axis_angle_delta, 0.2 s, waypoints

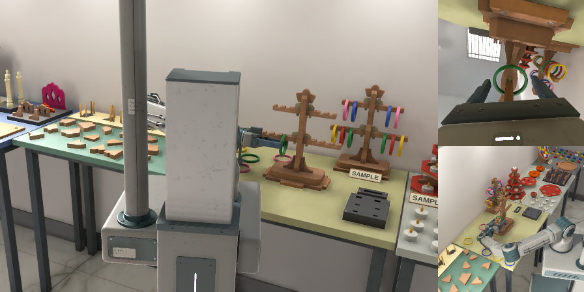R 534 -204 116, -32 -95 0, 91 -31 -26, 90. Base. Camera -1018 -86 692, 93 6 -36, 8 -100 4

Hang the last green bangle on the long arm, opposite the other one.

position: 1.0 3.1 0.2; rotation: 0.93 -0.35 0.11 0.5
base: 0.0 0.0 0.0
